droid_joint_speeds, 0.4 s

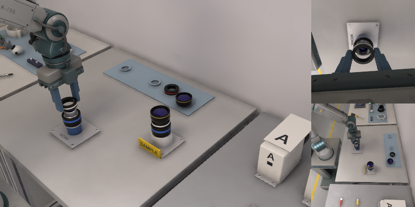R joints 51 -2 56 129 3 52 -91, 388 36 110, 1 0 -100, 100 8 1, 47. Torso joints 436. Camera -23 -741 683, 56 59 -58, 70 -72 -6

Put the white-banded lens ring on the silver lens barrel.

[-0.02, 0.04, 0.03, 0.02, -0.08, -0.04, 0.09, 0.62, 0.000]
